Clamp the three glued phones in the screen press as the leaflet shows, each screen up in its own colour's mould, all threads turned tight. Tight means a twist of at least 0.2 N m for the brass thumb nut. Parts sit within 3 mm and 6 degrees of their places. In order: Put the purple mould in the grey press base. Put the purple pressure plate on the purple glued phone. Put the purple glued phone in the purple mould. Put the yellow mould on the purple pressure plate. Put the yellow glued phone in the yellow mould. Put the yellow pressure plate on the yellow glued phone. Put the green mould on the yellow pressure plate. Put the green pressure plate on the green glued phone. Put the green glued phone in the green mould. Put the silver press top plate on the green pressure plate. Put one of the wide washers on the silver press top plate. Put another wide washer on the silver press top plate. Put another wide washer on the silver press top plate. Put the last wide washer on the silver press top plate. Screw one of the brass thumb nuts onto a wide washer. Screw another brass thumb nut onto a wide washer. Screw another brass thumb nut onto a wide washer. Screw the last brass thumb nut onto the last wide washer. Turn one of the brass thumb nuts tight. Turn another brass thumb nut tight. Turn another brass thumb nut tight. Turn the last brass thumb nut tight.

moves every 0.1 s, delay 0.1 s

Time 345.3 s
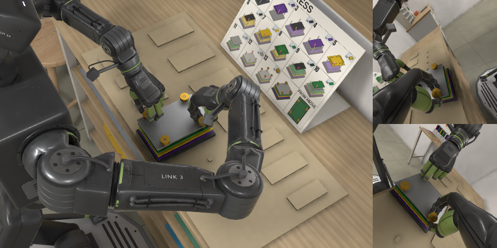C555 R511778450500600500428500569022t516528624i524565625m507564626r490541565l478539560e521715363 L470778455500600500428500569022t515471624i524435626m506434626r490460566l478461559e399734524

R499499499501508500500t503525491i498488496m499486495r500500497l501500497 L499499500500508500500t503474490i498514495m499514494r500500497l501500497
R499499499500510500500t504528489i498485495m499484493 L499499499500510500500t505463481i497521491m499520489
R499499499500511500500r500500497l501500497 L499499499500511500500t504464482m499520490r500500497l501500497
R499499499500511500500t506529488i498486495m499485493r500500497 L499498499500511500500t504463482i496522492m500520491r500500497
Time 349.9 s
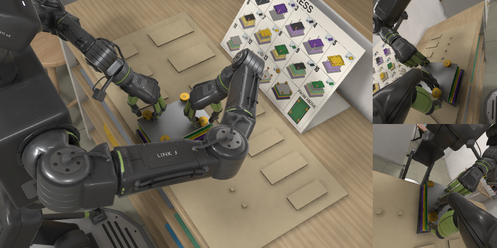C555 R511778450500600500400500494024t515527624i524566626m506566626r490540566l478539559e516718385 L470778455500600500402500520025t516473624i524434625m507433626r490460566l479461559e399743519

R500499498500526500500t500503500m500501499e507501476 L499499499500526501500t500497500i500501500m500500499
R500499499500541500500t500504500 L499499499500541501500t500496501
R499499498500547500500t501504499i500495499m500497500 L500498500500547500500t500501500i500502499
R499499498500546500500t502509498i499491498m500494499r500500498l501500498e506497457 L500498500499546500500t500495498i499507498m500503499r500500499l500500499
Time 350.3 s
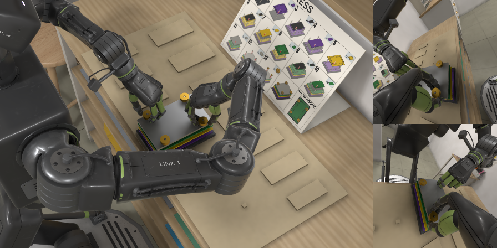C555 R511778450501600499405501531022t514529625i524566626m506566625r490540566l478539559e519718375 L470779455499600501417499555022t515471625i524434626m506433625r490460566l479461559e399736523

R499498499501544500500t503515495i499489497m499492497r500500497 L500498500499543500500t500489496i499509498m500506498r500500497l501500497
R500498499501540500500t502515495m499491496r500500497l501500497e503489469 L500498500499540500500t501485496i499509498m499507498
R500498500501536500500t504514496i498493498r500500497 L500498500499536500500t500486496r500500497l501499497
R500498500500534500500m500491497r500500497l501500497 L500498500500534500500m500506498r500500497
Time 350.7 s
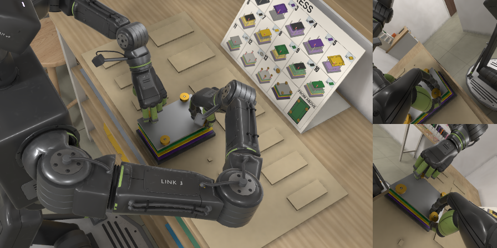C555 R510778449500600499444501583018t512532624i525562625m506566625r490540563l479539557e521716358 L470778455499600500468499595018t517469624i524438625m506435625r490460564l479461557e406729525

R500498500500534500500t509514496r500500497e499500486 L500498500500535500500t496487495i498508497r500500497l500500498
R501499500500535499500t512514496r500500497l500500498e495517488 L501498499500535500500t495487496r500500497l500500498
R498499499500535500500i498492497r500501497l500500498e492529490 L501498499500535500500t492488496l500500498
R498499499500540499500e486545497 L501498499501540500500t489488496i499507498r500499497l500499498
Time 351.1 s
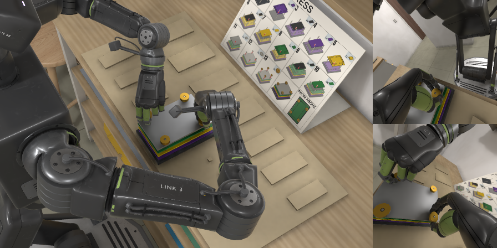C555 R511778449500600499492501600018t509531624i524563626m506565625r490540560l479539554e520716352 L470779455499600500519500598015t522467623i523439625m506435625r490460560l479460554e417729521

R500499499500548499500e481552508 L503498499501547500500e543489479
R502498499501542500500i499495498r499501498l500501499 L504497498500540500500t488490496i500504499m500507497l500499498
R504498498500521499500t499511497i499496499m499488495 L504497497500520500500r500499499
hold
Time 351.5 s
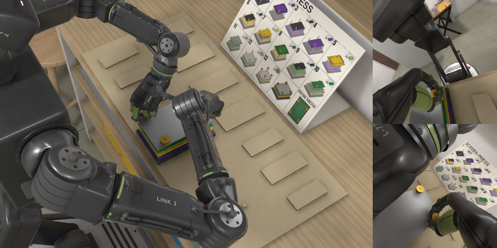C555 R509778450499600500551500586014t520534623i523558624m506567626r490541558l479539552e514734353 L470779456499600500571501570012t521465623i523442624m506435625r490459557l478459552e431726514

Rt495507498m499487495r500501499l500501499
Rt495508497m500487495 Lt489492497i500501500m500509497r499499499l500499500
Rt494508497r500501499l500501499
Rl500501500 L503498495
hold
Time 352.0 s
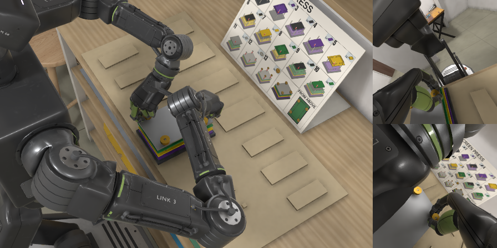C555 R509778450500600500555500583011t520536623i523557624m507566625r490543556l478542551e514735355 L470779456499600500575501566012t520465623i524442624m507435625r490458556l478458551e433726513

Rt493508498
Rt496504499i500499500m500493498 Lt494496499i500501500m500504499
R506499495500499500500t501500500i500500499m500499500 L504499494500499499500t500499500i499500500m500501500
R506499495500498500500t500498500i500502500m500502500 L504499494500498499500t500502500i500498500m500498500
R505499496499498499500t499496500i500504500m500504500 L503499495500497499500t498504500i500496500m500496500
R503500497499497499500t496491500i500508500m500507499r500499502l500499501 L503499496500496500500t495508500i500491500m500493500r500501502l500501501
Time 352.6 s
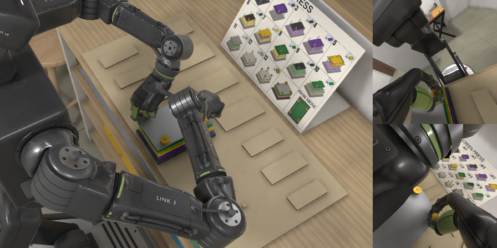C555 R509778450499600501554500584014t523535623i524560625m507567626r490543556l478542551e514735354 L470778456499600500574501567015t523467623i524440625m507433625r490458556l478458551e433726513

R502500497500494500500t492489500i499509500m500504499r500497503l501497503 L501499497500495500500t493509500i500491500m500495500r501503503l501502505
R500500498500484500500t492491500i499509500m499500499r500498506l501498505 L500499498501483500500t492508501i499492500m499499500r500501506l500501503e489498509
R499499499500470500500t496496501i500504501m499498501r500499504 L498499500501464499500t496504501i500497500r500500504l501502503
R498499500500461500500i501500501m500499501 L497499501500454499500t499500500r500500503l501502503
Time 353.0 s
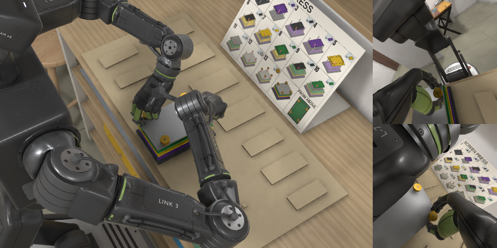C555 R511778449500600500543500590033t516523624i523571625m507572625r490540560l478539554e515733352 L471779454499600500564500577034t516477624i524429625m507428625r490460560l478460555e431726514

R498498501500459500500r500500502l500500502 L497500501500452499500i500502500r500500502
R500498501501460500500i500499500r500500502 L498500500500452500500r500500502
R501498500501460500500r500500502l500500502 L499499500499452500500r500500502l500500502
R501499500501460500500r500500502 L499499499500452499500r500500502
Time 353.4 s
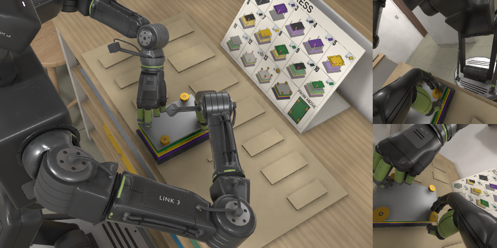C555 R511778449500600499485501599034t515522625i524571626m507571626r490540563l478539557e517726351 L471779455499600501499499600033t515477624i524429625m506429625r490460564l479462557e414727523

R500499500501460501500r500500502l501500502 L499499499500452499500r500500502e469511504
R499498500500462501500r500500502 L498499498500455499500l500499501e472530493
R499498500500476500500 L499499499500471499500
R499499500501491500500 L500499500500489499500
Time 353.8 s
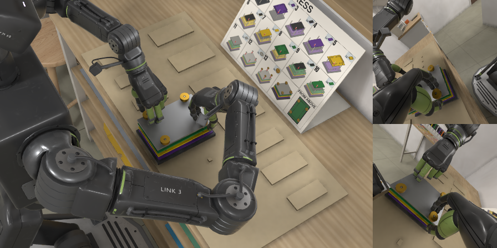C555 R511778449500600500432500574034t515522625i524571626m507571626r490540565l479539559e518725361 L471778455499600500434499575033t515477624i524430625m506429625r490460566l479462559e401733524

L500499500500498500500
hold
R499499499
L499500499
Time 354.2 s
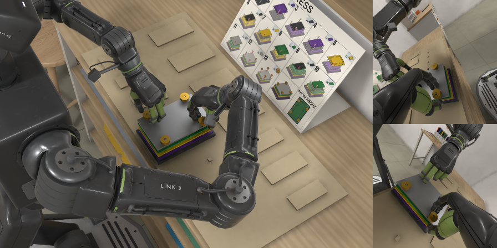C555 R511778450499600500427499568034t515522625i524571626m507571626r490540566l479539560e518726363 L471778455500600500426500568033t515477624i524430625m506429625r490460566l478461560e399735524

hold
hold
hold
R499499499499501499500t500506500i500494500m500494500 L498498500501501500500t500497500i500504500m500505500
R499499499499502499500 L497498501501502499500
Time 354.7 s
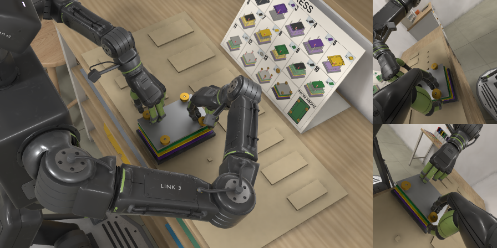C555 R511778450500600500427500568033t515523625i524571626m507571626r490540566l479539560e518726362 L471778455499600500427500568032t515477624i524430625m506429625r490460566l478461560e399736523

R499499499500503499500t500506500i500494500m500494500 L497499500500503499500t500497500i500504500m500505500
R499499499500505500500t500505500i500494500m500494500 L498499499500505500500t500497501i500504501m500505500
R499499498500507500500t500505500i500496500m500499500 L499499500500507500500i500504500m500500499
R499499498500508500500t502514496i499493498m499492497r500500499l500500499e501497493 L499499500500508500500t500496500i500500499m500500499
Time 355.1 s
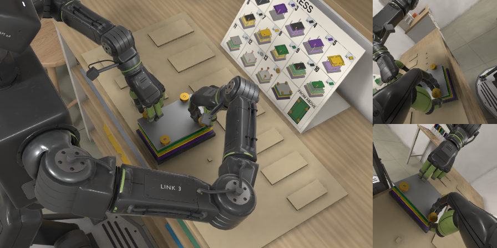C555 R511778450500600499431501573021t515528625i524564626m507565627r490540566l479539560e518725362 L470778455500600500431500573024t515473624i524434626m506434626r490460566l479461560e399735524

R499500499500509500500t504528488i498486494m499485492r500500497l500500497 L499499499500509500500t500495500
R499499499500510500500t506538481i497480491m499479489 L499499499500511500500t500495500i500499500
R499499499500511500500r500500497l501500497 L499499499500511500500t500494498i500502500m500503499
R499498499500511500500t508537482i496481493m499479490r500500497 L499499499500511500500t502479492i499510497m500510496r500500497l500500498
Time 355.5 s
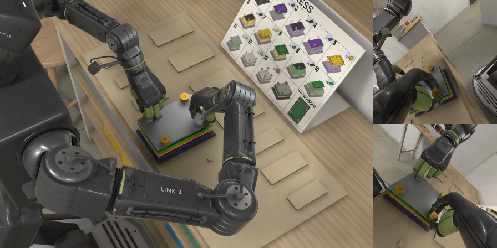C555 R511778449500600499442501582016t512532624i525561625m507564625r490540563l479539557e518725358 L470778455500600500443500582021t515469625i524433625m506433625r490460566l479461560e400733524

R499498499501511500500i495482493l501501498 L499499499500511501500t503467484i498517494m499517492l501500497
R499499499500511500500t510537482r500500497l500501498 L499499499500511500500t503466484i497516494m499518492r500500497
R499499499500511499500 L500498499500511500500t501475490i498511497m500514495r500500497l501499497
R500498499500511499500t513538481m496478489r500501497l500500498 L500498498500511500500t501472488i498512496m501515494r500500497
